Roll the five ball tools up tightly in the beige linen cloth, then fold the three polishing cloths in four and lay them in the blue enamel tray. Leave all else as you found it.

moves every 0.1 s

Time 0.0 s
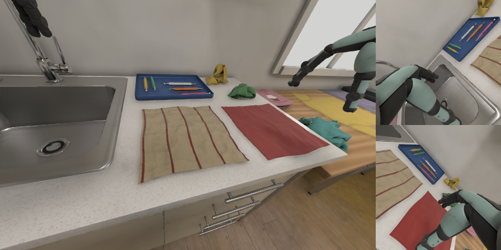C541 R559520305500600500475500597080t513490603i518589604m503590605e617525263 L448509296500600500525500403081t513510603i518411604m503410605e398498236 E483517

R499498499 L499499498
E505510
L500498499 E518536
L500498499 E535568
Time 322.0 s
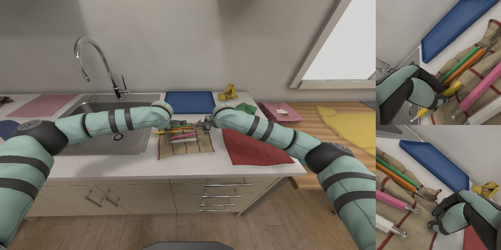C544 R519611358484599501501499600010t513528605i518551605m503551605e589574294 L473608356502600500520500402006t512472605i518454605m508452606e408559301 E500535

L494497498
L494497498
L494497498
L495497497
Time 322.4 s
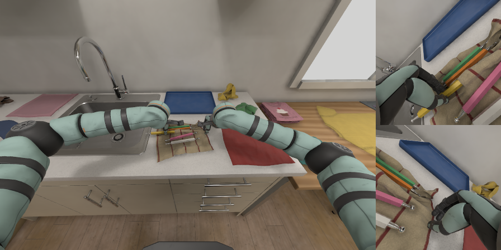C544 R519611358484599501501499600010t513528605i518551605m503551605e589574294 L470608355502600500520500402006t512472605i518454605m508452606e406559300 E500535

L496498497
hold
L499498499
hold
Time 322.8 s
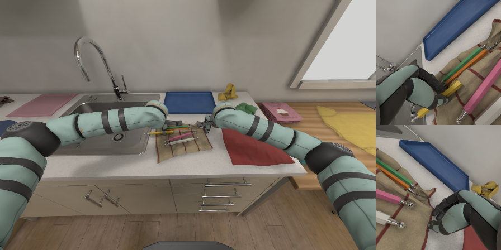C544 R519611358484599501501499600010t513528605i518551605m503551605e589574294 L469608355502600500520500402006t512472605i518454605m508452606e404559300 E500535

hold
R499494499500498498500t500497500i500503501m500504501
R497490500500495495500m500505501
R496488500501494494500t500495500i500505500m500506500
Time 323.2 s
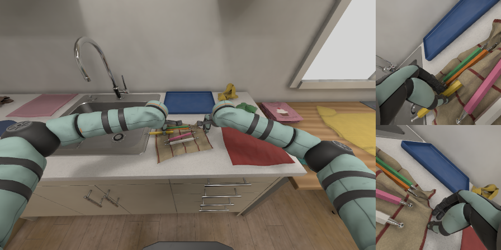C544 R518609359488599500498499600015t512526605i518553606m503554606e588572295 L469608355502600500520500402006t512472605i518454605m508452606e404559300 E500535

R496489500501495495500t500498500i500501500m500501500
R494492501500496496500t500496500i500504500m500502500
R491497501500497496500t500498500i500502500m500501500
R490498501501498497500t500497500i500503500m500502500
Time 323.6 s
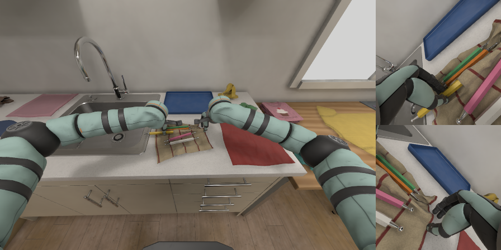C544 R516607359495600500491499600022t512522605i518557606m503557606e584570297 L469608355502600500520500402006t512472605i518454605m508452606e404559300 E500535

R490498501501498497500i500501500m500501499
R490499501500497497500t500498500i500502500m500502500
R491499500500497497500m500502500
R495501500m500501500
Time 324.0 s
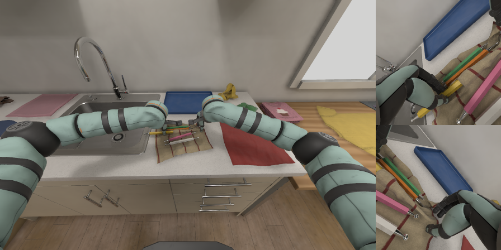C544 R512607360499600500488500599025t512521605i518558605m503558605e580569299 L469608355502600500520500402006t512472605i518454605m508452606e405559300 E500535

R498504499
R500505498
R500505499
R500503499
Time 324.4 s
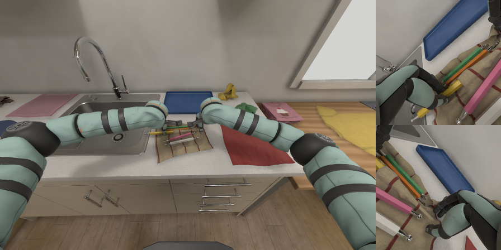C544 R511609360500600500487500599026t512520605i518559605m503559605e579571299 L469608355502600500520500402006t512472605i518454605m508452606e404559300 E500535

R500502499
R500502499
R500502498
hold
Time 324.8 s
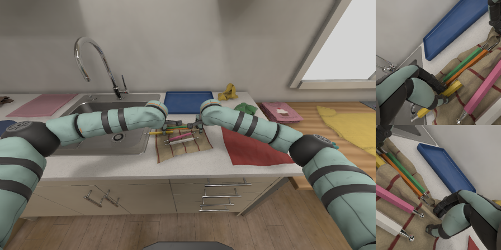C544 R511611360500600500487500599026t512520605i518559605m503559605e579572299 L469608355502600500520500402006t512472605i518454605m508452606e405559300 E500535

hold
hold
Rt501503500i500498500m500499500
Rt501508498i500495499m500497499
Rt500502500i500498500m500498500
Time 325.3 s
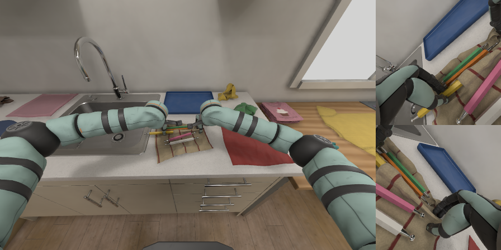C544 R511611360500600500487500599019t513525604i518556605m503557605e579572299 L469608355502600500520500402006t512472605i518454605m508452606e405559300 E500535

Rt501507498i500495499m500497499
Rt500499500i500499500m500499500
Rt500502500i500498500m500499500
Rt501509498i499494498m500497499
R500498500t500500501i500498500m500497500
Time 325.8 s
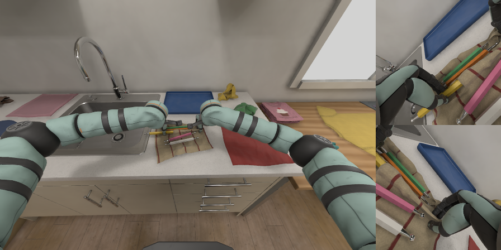C544 R511611360500600500487500599013t513528603i518552605m503555605e579572299 L469608355502600500520500402006t512472605i518454605m508452606e405559300 E500535

Rt500506499i500495499m500497500
Rt499496501i500502501m500500501
Rt500501500i500501500
Rt500506498i500497499m500498499
Rt501514495i500491497m500495498
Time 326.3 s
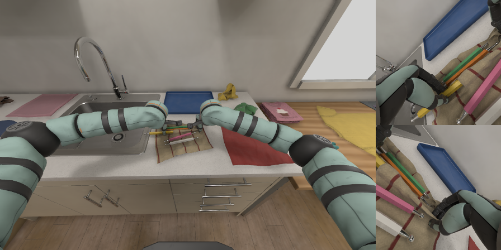C544 R511611361500600500487500599005t513533603i518549604m503552604e579572299 L469608355502600500520500402006t512472605i518454605m508452606e405559300 E500535

Rt502517493i499489496m500493497
Rt503520490i499487494m501492497
Rt503521489i499485494
Ri500484493m500495498
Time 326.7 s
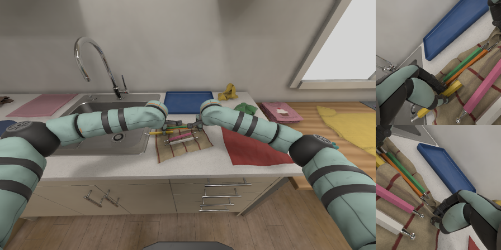C544 R511611361500600500487500599000t513537602i516548604m504547603e579572299 L469608355502600500520500402006t512472605i518454605m508452606e405559300 E500535

Rt504522488m500495498
Ri502482492m500495498
Rt505523488m500494498
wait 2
Rt505524487i502481491
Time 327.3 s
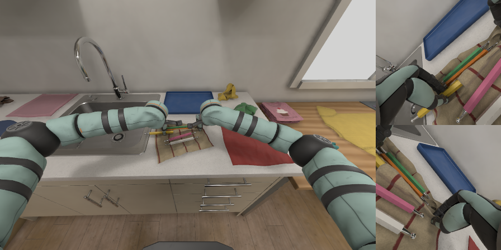C544 R511611361500600500487500599000t512537602i514548604m503546603e579572299 L469608355502600500520500402006t512472605i518454605m508452606e405559300 E500535

Rm501494497
hold
Rm501494497
Rt504523487
hold
R501499499m501493497
hold
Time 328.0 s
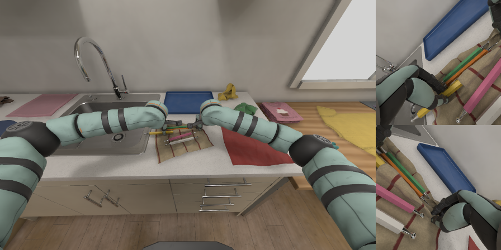C544 R511611361500600500487500599000t513539602i520545604m504546603e579572299 L469608355502600500520500402006t512472605i518454605m508452606e405559300 E500535

hold
Ri496483492
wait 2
Rm500492497
R500498499
R501496499t504524486i497483491
R501495499m500492496
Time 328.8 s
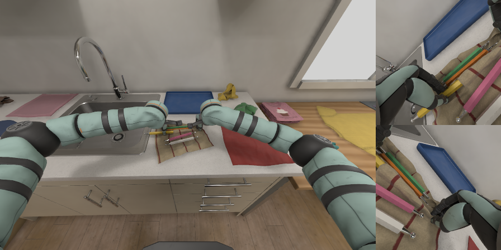C544 R511611361500600500487500599000t513538602i520545604m504545604e579572299 L469608355502600500520500402006t512472605i518454605m508452606e405559300 E500535

R501495498i497482491
R502496498
R504497499
R505498499
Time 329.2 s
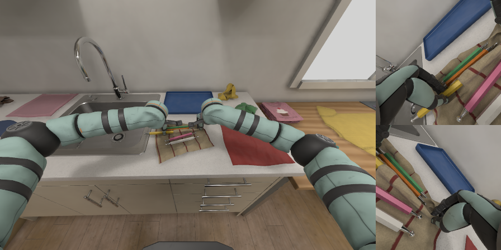C544 R512610361500600500487500599000t512538602i519545605m503546604e580571299 L469608355502600500520500402006t512472605i518454605m508452606e405559300 E500535

R505498499t505525486
R506498500
R506498500
R506498499
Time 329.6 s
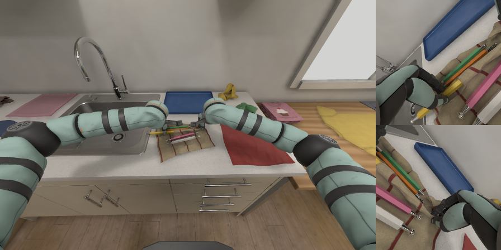C544 R514609361499600500487500599000t512538602i519545605m503546604e581571298 L469608355502600500520500402006t513472605i518453605m507453606e405559300 E500535

R507499499
R507499500
R507499500
R506498499
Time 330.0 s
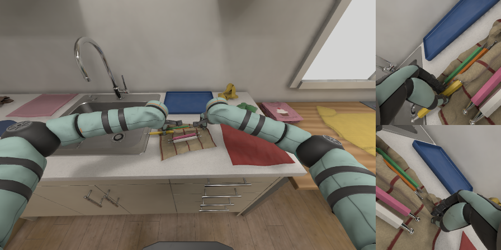C544 R516609361500600500487500599000t512538602i519545605m503546604e583571297 L469608355502600500520500402006t512471605i518454605m508453606e405559300 E500535

R506498499
R505498500
R505498500
R504498499
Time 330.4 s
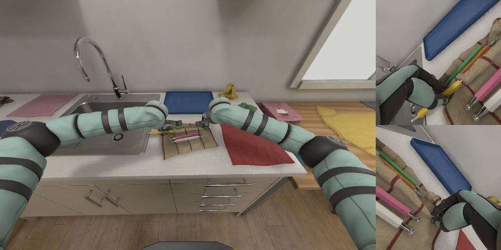C544 R519609361500600500487500599000t512538602i519545605m503546604e585571297 L469608355502600500520500402006t512471605i518454605m508453606e405559300 E500535

hold
hold
hold
hold
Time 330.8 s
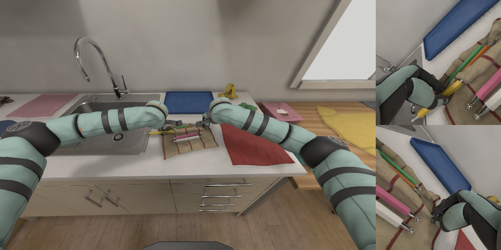C544 R519609361500600500487500599000t512538602i519545605m503546604e585571296 L469608355502600500520500402006t512471605i518454605m508453606e405559300 E500535

hold
hold
hold
hold
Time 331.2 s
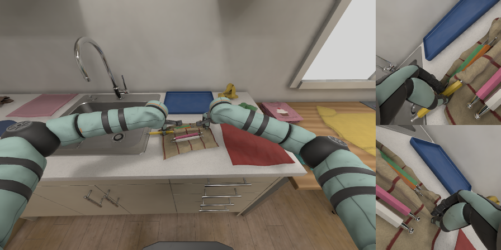C544 R519609361500600500487500599000t512538602i519545605m503546604e585571296 L469608355502600500520500402006t512471605i518454605m508453606e404559300 E500535

hold
hold
L498498499
L496498498t504470486i498519491m496511495
L494498497t503473488i498517492m496510495
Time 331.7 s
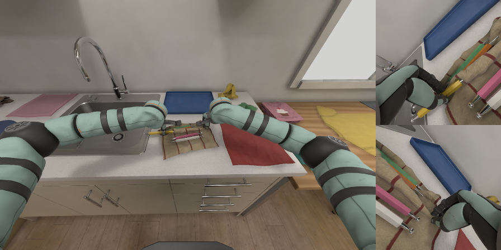C544 R519609361500600500487500599000t512538602i519545605m503546604e585571296 L468608355502600500520500402006t512471605i518453605m506452606e404559299 E500535

L494498497t503475489i498515493
L495498497t503476491i497514494m501510496
L495498498t503477491m501509496
L494498498t503478492
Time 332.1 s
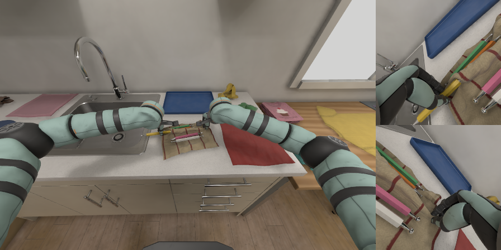C544 R519609361500600500487500599000t512538602i519545605m503546604e585571296 L466607354502600500520500402006t512472605i516453605m503453606e401558298 E500535

L494497498i501514495
L495496498t503478492i500513495m501508496
L496494498t503478492
L496493498
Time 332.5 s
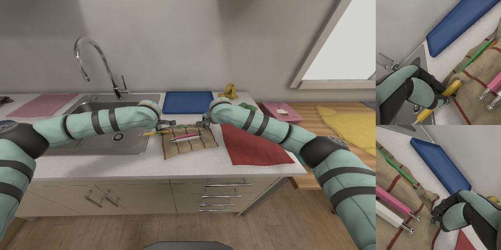C544 R519609361500600500487500599000t512538602i519545605m503546604e585571296 L464606354502600500520500402007t512473605i517453606m503453606e400558297 E500535

R501499499 L496493498m501507497
L496494498
L497494498
L498495498
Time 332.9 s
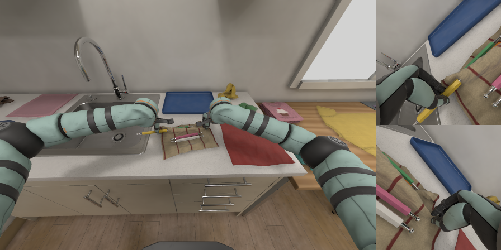C544 R519609361500600500487500599000t512538602i519545605m503546604e585571296 L462604353502600500520500402007t512473605i516453606m504453606e398556297 E500535

hold
hold
hold
L498499499
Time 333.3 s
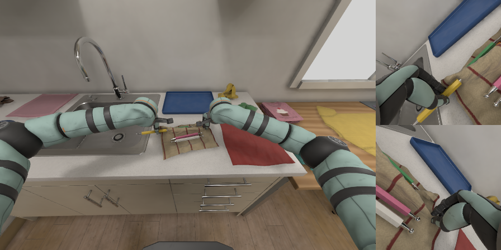C544 R519609361500600500487500599000t512538602i519545605m503546604e585571296 L462604353502600500520500402007t512473605i516453606m504453606e398556297 E500535

L495500498
L494501498
L494501498
L494500498
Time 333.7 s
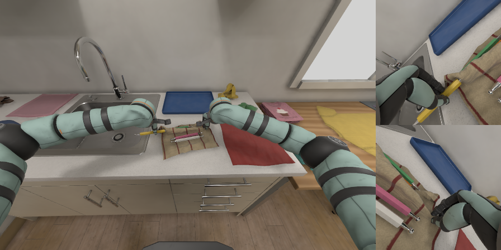C544 R519609361500600500487500599000t512538602i519545605m503546604e585571296 L459605353502600500520500402007t512473605i516453606m504453606e396556295 E500535

L494500499
L494501499
L494501498
L494500498
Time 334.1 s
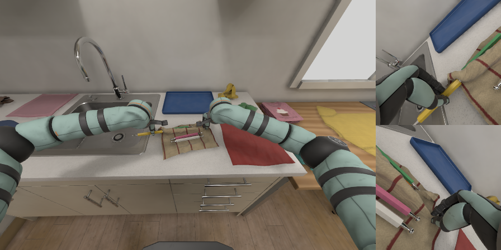C544 R519609361500600500487500599000t512538602i519545605m503546604e585571296 L456606353502600500520500402007t512473605i516453606m504453606e394557294 E500535

L494500499
L493500499
L493500498
L493499498
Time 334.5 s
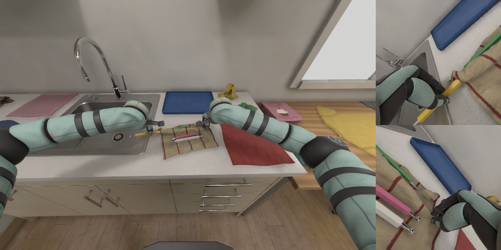C544 R519609361500600500487500599000t512538602i519545605m503546604e585571296 L453607353502600500520500402007t512473605i516453606m504453606e392557292 E500535

L493499498
L493499498
L493500498
L493500499
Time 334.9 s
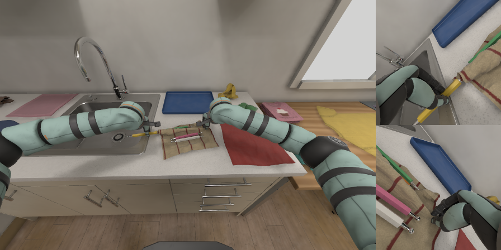C544 R519609361500600500487500599000t512538602i519545605m503546604e585571296 L450607352502600500520500402007t512473605i516453606m504453606e389557291 E500535

L493499499
L493499498
L494499498
L496498499
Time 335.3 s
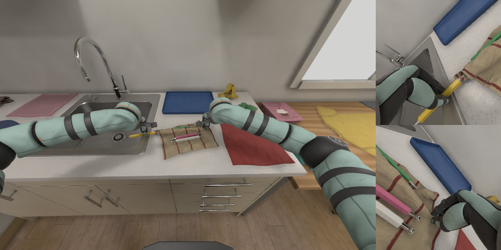C544 R519609361500600500487500599000t512538602i519545605m503546604e585571296 L447607352502600500520500402007t512473605i516453606m504453606e387557289 E500535

L498498499
hold
hold
Rt504523488i498483492 L498498498
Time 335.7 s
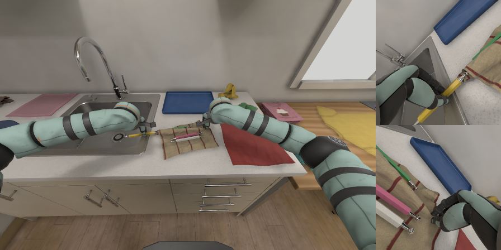C544 R519609361500600500487500599000t512538602i519545605m503546604e585571296 L446607352502600500520500402007t512473605i516453606m504453606e387557289 E500535

Rt504520490i498485493m501493497 L495498498
Rt504518492i498486494 L495498498
Rt504516493i500487494m501494497 L495498498
Rt505515494 L494498498
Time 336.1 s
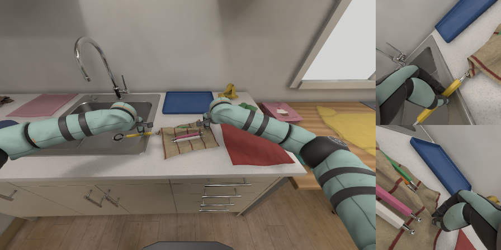C544 R519609361500600500487500599000t509538603i514546605m503548606e585571296 L444607352502600500520500402007t512473605i516453606m504453606e385557287 E500535

Rt506514494i502487495 L495497497
Rt504509496i501492496m501495497 L499491497
Rt503500500i501498499m500498499 L502485497
R501497499t503488502i501508501m500506500 L502483497
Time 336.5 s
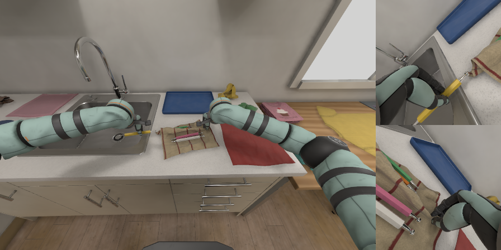C544 R519609361500600500487500599000t510538603i518545605m503547605e585571296 L443604351502600500520500402007t512473605i516453606m504453606e384555286 E500535

R501496499t503491502i500504501m500502500 L503483497
R501490499t502487501i500509500m500507500 L509484498
R501483500t500496500i500502500m500501500 L515486498
R501480501t500494500i500506500m500506500 L517487497
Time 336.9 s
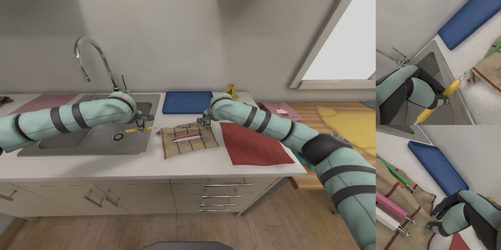C544 R520606361500600501487499599015t513526605i518553605m503553605e586569297 L447598351502600500520500402007t512473605i516453606m504453606e386552288 E500535

R501479502t500498500i500502500m500502500 L518488497
R500480507500497502500t500494500i500506500m500507500 L518487498
R499482512499494504500t500498500i500502500m500502500 L517488498
R498481515499494505500t500495500i500505500m500505500 L518492498
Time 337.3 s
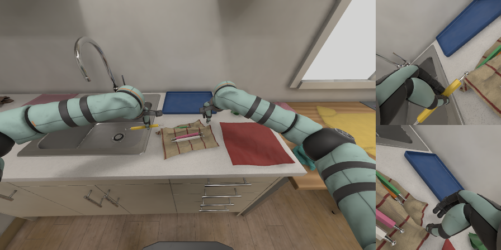C544 R519596366496600499481500598024t513521604i518558605m503558605e585565298 L455593350502600500520500402007t512473605i516453606m504453606e391549292 E500535

R498481515499494504500t500498500i500502500m500501500 L520495498
R498482515499493504500t500495500i500504500m500504500 L521496499
R498482515500493505500t500498500i500501500m500501500 L521496498
R498482515500494505500t500496500i500503500m500504500 L520497498
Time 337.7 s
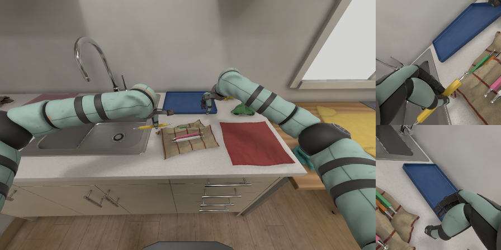C544 R518589373489599497471500596031t513518604i518561605m503561605e581562300 L464592349502600500520500402007t512473605i516453606m504453606e398548297 E500535

R499483514499494504500 L519497498
R499489508500496503500m500502500 L512497499
hold
hold
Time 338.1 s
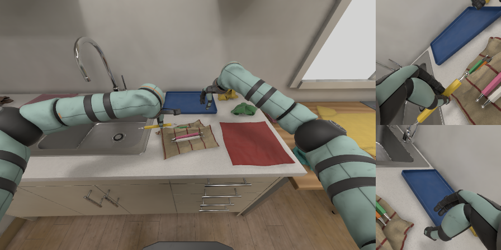C544 R517586377486599496467499594035t512515604i518563606m503564605e578560301 L469591349502600500520500402007t512473605i516453606m504453606e402548299 E500535

hold
R503500502499500502500 L507504500501499499500
R506502505498500505500 L514509502501498497500
R507503506498500506500 L517511503
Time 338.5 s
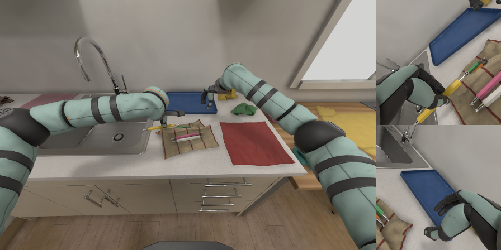C544 R519586378482598495467499594035t512515604i518563606m503564605e578561301 L472594350504600501522500402007t512473605i516453606m504453606e405549300 E500535

R507503506498500506500 L517512503501499497500
R506502505497500506500 L516511503501499497500
R505502505498500506500 L516510502501499497500
R505502505498500506500 L517507502
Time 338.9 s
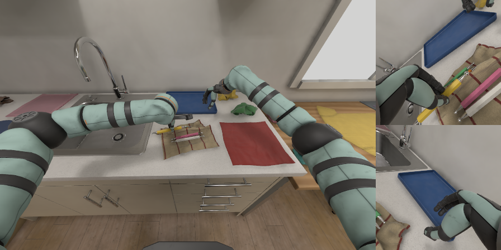C544 R521588381473596491467500594035t512515604i518563606m503564605e578563301 L479599352508600502523500403007t512473605i516453606m504453606e410554302 E500535

R506502505498500505500 L518503503
R504501502499500503500 L519502503
L519502502
L518502502
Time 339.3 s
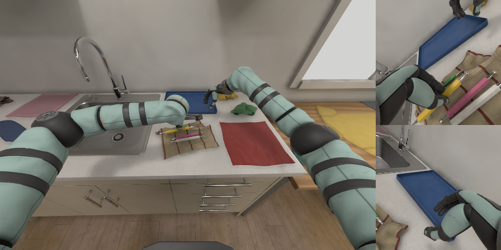C544 R523589383468594489467500594035t512515604i518563606m503564605e577564301 L489602354508600502523500403007t512473605i516453606m504453606e418555305 E500535

L517502503
L518502503
R500498499 L517502502
L511502501
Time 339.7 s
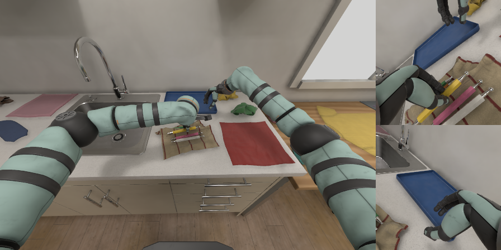C544 R523589383469594489467500594035t512515604i518563606m503564605e577564301 L496604355508600502523500403007t512473605i516453606m504453606e426557306 E500535

L506503500
L503504499
L502504500
L501503500
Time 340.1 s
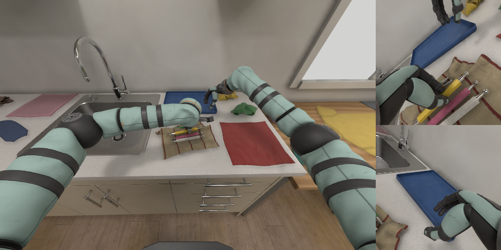C544 R523589383469594489467500594035t512515604i518563606m503564605e577564301 L498606356508600502523500403007t512473605i516453606m504453606e429558307 E500535

L500502499
L499502498
L499502498
L499502499
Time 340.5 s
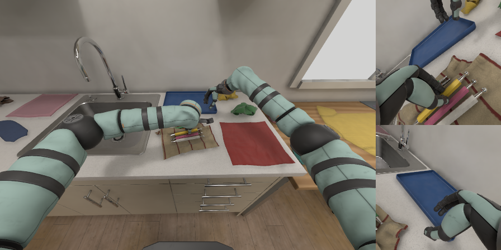C544 R523589383469594489467500594035t512515604i518563606m503564605e577564301 L498607356508600502523500403007t512473605i516453606m504453606e429559306 E500535

L500501499
hold
hold
hold
Lt502481494i501511496m500506497
